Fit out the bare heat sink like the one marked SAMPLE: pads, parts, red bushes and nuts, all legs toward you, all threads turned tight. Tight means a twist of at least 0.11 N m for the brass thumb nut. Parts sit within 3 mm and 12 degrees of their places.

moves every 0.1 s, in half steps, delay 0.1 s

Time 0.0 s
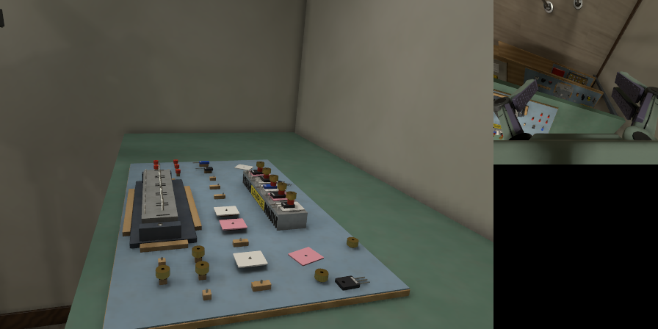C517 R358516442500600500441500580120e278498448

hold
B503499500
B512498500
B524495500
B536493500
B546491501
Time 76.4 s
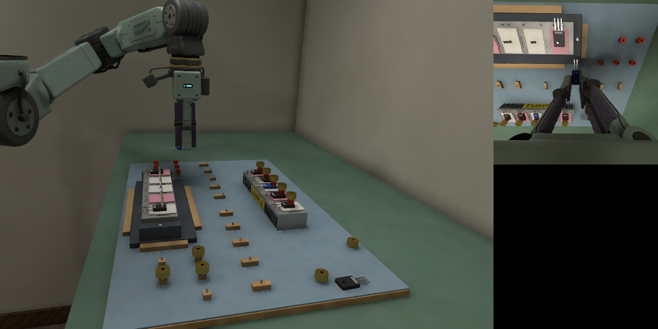C517 R469544427500600500474500597013e404499488

R482510401498500501500e570500479
R483518406e576508477
R485522415e575514475
R488518438e562522481
R493512459e543518486
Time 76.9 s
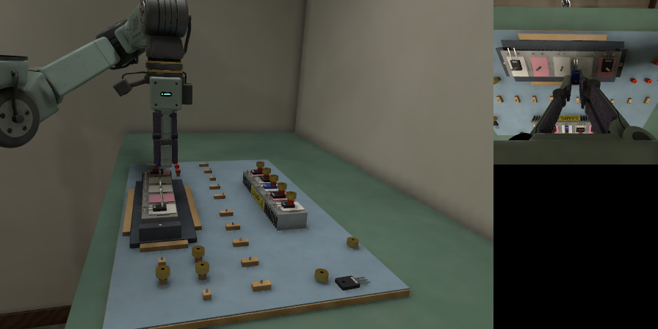C517 R464547401500600501474499597013e421496480

R498508481
R499506493
hold
hold
R501500502
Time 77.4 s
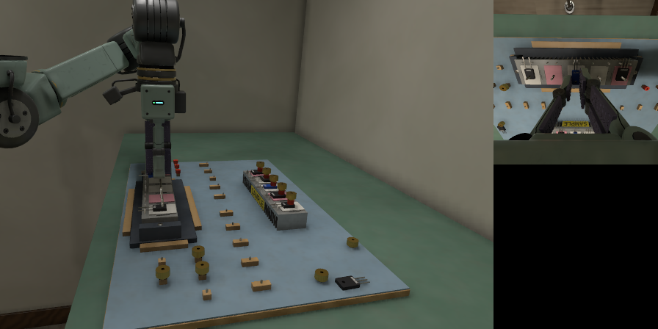C517 R463549396500600500474500597013e427499478

hold
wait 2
R500502500500502500500
R500506500
R498510501500502500500
R498510501
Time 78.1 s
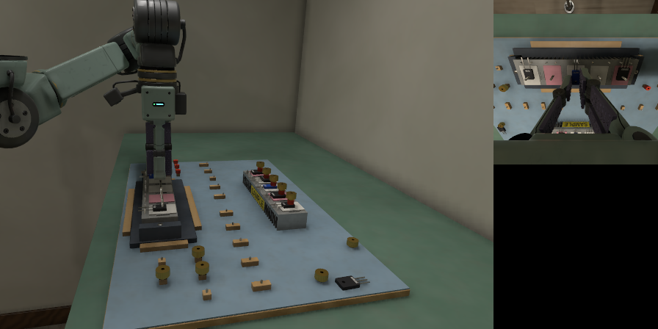C517 R463550396500600500475500597013e427499479

R500510500
R500512500
R500512500
R500510500
R500510500
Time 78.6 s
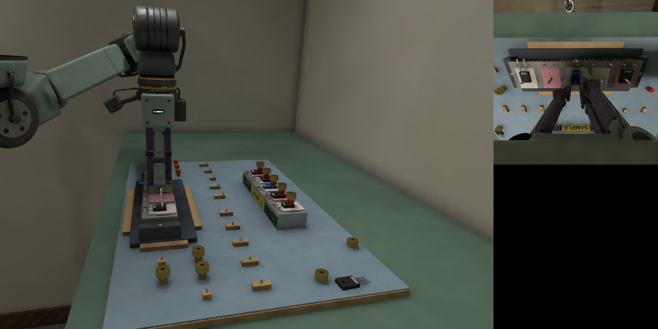C517 R463553396500600500475500597013e427500479

R500510500
R500508500
R500506500
hold
hold
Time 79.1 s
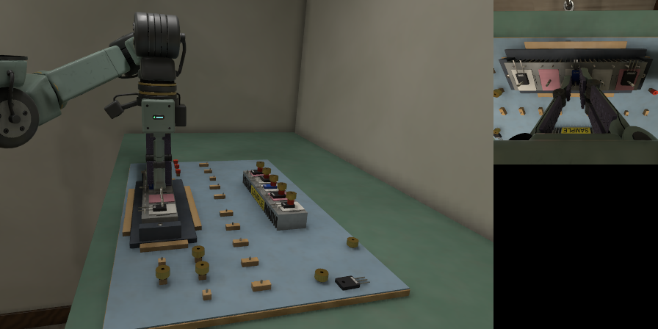C517 R463555396500600500475500597013e428501479

hold
R500500500500500500510
R500500500500500500507
hold
hold
R500492500
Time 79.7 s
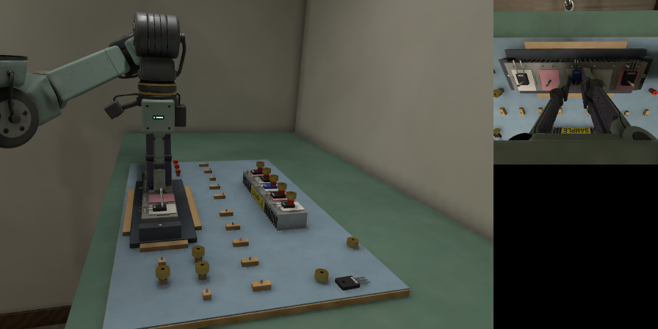C517 R463555396500600500475500597020e428501479

R500478500
R504460505500496500500
R510442512500490500500
R524442530500478500522
R542454551500462500500
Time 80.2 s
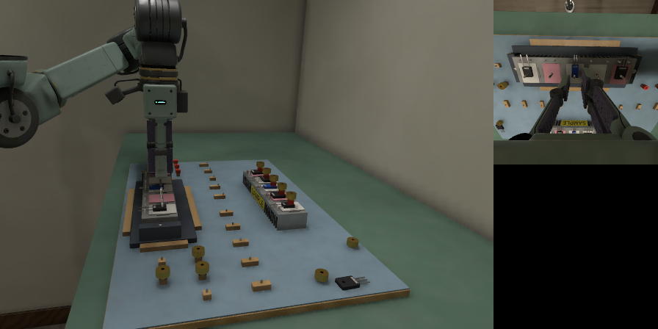C517 R464547397500600500472500596020e426498479

R555474568500450500500
R563490578501442502500
R566500581501440502500
R567504582502440499500e478486502
R566508581502440499500
